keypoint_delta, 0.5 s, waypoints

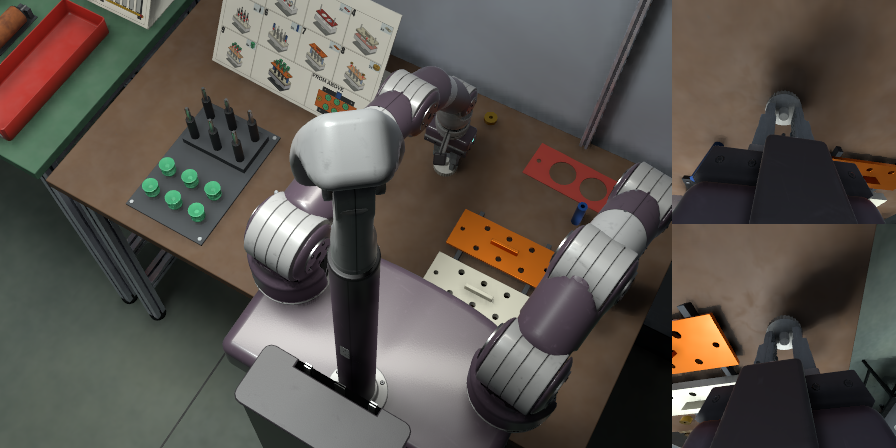R 457 1543 640, -1 100 -1, 86 0 -51, 25. L 190 1542 956, 0 100 0, 86 0 -51, 25. Base. Camera 1573, -3 89 46, 100 3 0

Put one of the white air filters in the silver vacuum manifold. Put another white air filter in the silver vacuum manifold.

R500500500521501489478501514 L500500500478500514521500488 B500500500
